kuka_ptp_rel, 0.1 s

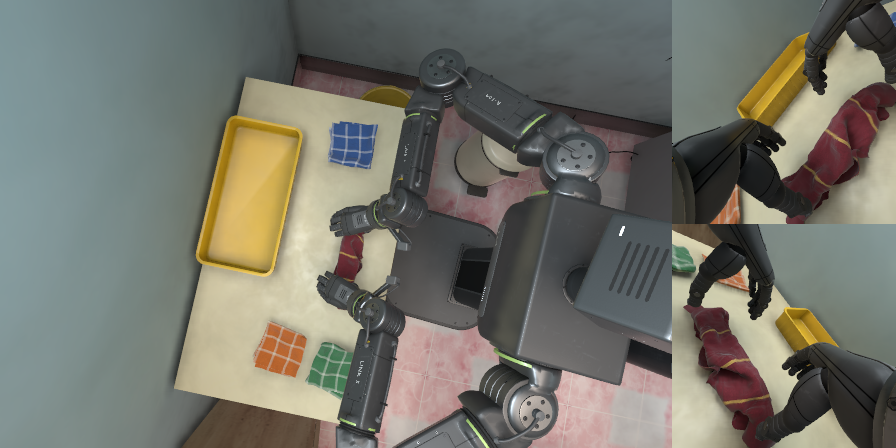R joints 65 35 -84 131 33 -81 68, 412 -15 77, 2 1 -100, 90 44 3, 70, tips 13 -2 105, 18 81 106, 4 81 105, -11 81 102, -24 81 89. L joints 97 50 -119 139 37 -69 93, 403 123 77, -2 0 -100, -98 19 2, 70, tips 13 2 105, 18 -80 105, 3 -81 105, -10 -81 102, -23 -82 89. Torso joints 662. Base. Camera 435 54 995, 2 -7 -100, -96 -27 0

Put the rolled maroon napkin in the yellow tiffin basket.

R: PTP_REL {A1 3.32, A2 -0.63, A3 -3.50, A4 0.10, A5 0.74, A6 0.62, A7 3.47}
R: GRIP(69.8)
L: PTP_REL {A1 -0.48, A2 -0.05, A3 0.07, A4 0.06, A5 -0.51, A6 -0.80, A7 1.43}
L: GRIP(69.9)
